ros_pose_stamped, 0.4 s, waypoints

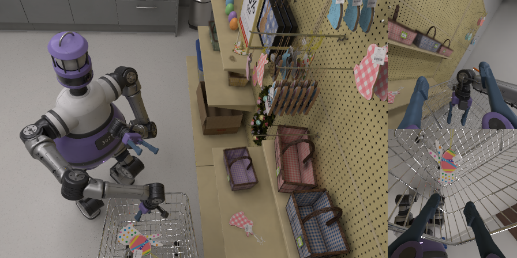R 562 -131 854, -19 -25 -95, -6 -96 26, 50. L 445 25 1089, 99 -3 13, -11 -73 68, 100. Camera 1007 -469 2306, -33 48 -81, 76 65 8
right_pose: {position: {x: 0.5617, y: -0.1309, z: 0.8544}, orientation: {x: 0.987, y: -0.044, z: -0.089, w: 0.129}}
right_gripper: {position: 0.0501}
left_pose: {position: {x: 0.4447, y: 0.0255, z: 1.0887}, orientation: {x: 0.617, y: 0.234, z: 0.696, w: 0.284}}
left_gripper: {position: 0.1000}

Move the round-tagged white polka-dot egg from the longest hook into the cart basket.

right_pose: {position: {x: 0.5617, y: -0.1308, z: 0.9197}, orientation: {x: 0.986, y: -0.045, z: -0.088, w: 0.131}}
right_gripper: {position: 0.0990}
left_pose: {position: {x: 0.4448, y: 0.0257, z: 1.0890}, orientation: {x: 0.619, y: 0.234, z: 0.693, w: 0.286}}
